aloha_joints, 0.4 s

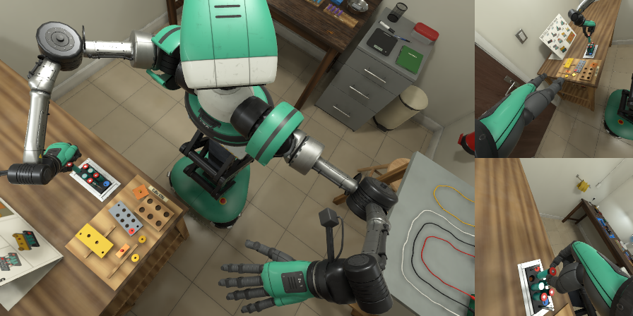R joints 121 31 -125 81 -70 110 -8, 487 -255 997, 0 1 -100, -67 -74 0, 5, tips 15 33 124, 16 61 125, 7 45 62, -10 43 56, -22 42 51. L joints 52 96 -7 102 124 -99 -12, 342 388 1222, -17 -9 -98, -79 61 8, 49, tips 69 -87 87, 34 -146 93, 6 -157 98, -23 -147 95, -49 -123 82. Torso joints 261. Base. Camera 439 268 1798, -39 -15 -91, -62 77 14
[0.901, 1.673, -0.125, 1.772, 2.172, -1.720, -0.215, 0.51, 0.069, -0.087, 0.087, 0.034, -0.146, 0.093, 0.006, -0.157, 0.098, -0.023, -0.147, 0.095, -0.049, -0.123, 0.082, 2.110, 0.545, -2.185, 1.422, -1.216, 1.916, -0.143, 0.05, 0.015, 0.033, 0.124, 0.016, 0.061, 0.125, 0.007, 0.045, 0.062, -0.010, 0.043, 0.056, -0.022, 0.042, 0.051, 0.261, 0.000, 0.000, 0.000]

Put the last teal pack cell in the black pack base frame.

[0.900, 1.673, -0.124, 1.772, 2.172, -1.721, -0.215, 0.51, 0.069, -0.088, 0.087, 0.034, -0.146, 0.093, 0.005, -0.157, 0.098, -0.023, -0.148, 0.093, -0.048, -0.124, 0.083, 2.081, 0.552, -2.190, 1.432, -1.233, 1.879, -0.132, 0.00, 0.017, 0.044, 0.121, 0.017, 0.049, 0.121, 0.007, 0.045, 0.062, -0.010, 0.043, 0.056, -0.021, 0.042, 0.051, 0.261, 0.000, 0.000, 0.000]
